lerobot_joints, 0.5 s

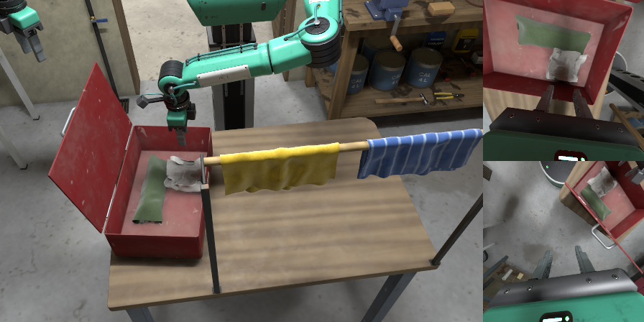R joints 124 99 -98 119 -82 115 -112, 355 -544 469, 0 0 -100, 72 70 0, 47. L joints 83 -12 -105 85 84 -76 -2, 430 -212 198, 1 1 -100, -99 17 -1, 40. Torso joints 810. Base. Camera 1287 -159 1091, -63 9 -77, 14 99 0
{"right_j1.pos": 123.8, "right_j2.pos": 99.5, "right_j3.pos": -97.8, "right_j4.pos": 119.4, "right_j5.pos": -81.8, "right_j6.pos": 114.6, "right_j7.pos": -112.0, "right_grip.pos": 43, "left_j1.pos": 83.2, "left_j2.pos": -11.9, "left_j3.pos": -104.8, "left_j4.pos": 84.6, "left_j5.pos": 83.7, "left_j6.pos": -76.4, "left_j7.pos": -1.5, "left_grip.pos": 36, "t1.pos": 809.6, "forward.pos": 0.0, "left.pos": 0.0, "turn_left.pos": 0.0}

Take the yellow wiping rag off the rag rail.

{"right_j1.pos": 124.0, "right_j2.pos": 92.3, "right_j3.pos": -97.5, "right_j4.pos": 118.2, "right_j5.pos": -78.3, "right_j6.pos": 113.3, "right_j7.pos": -98.3, "right_grip.pos": 43, "left_j1.pos": 91.4, "left_j2.pos": -3.3, "left_j3.pos": -99.5, "left_j4.pos": 94.5, "left_j5.pos": 89.9, "left_j6.pos": -80.6, "left_j7.pos": 0.3, "left_grip.pos": 43, "t1.pos": 810.2, "forward.pos": 0.0, "left.pos": -0.2, "turn_left.pos": 0.0}
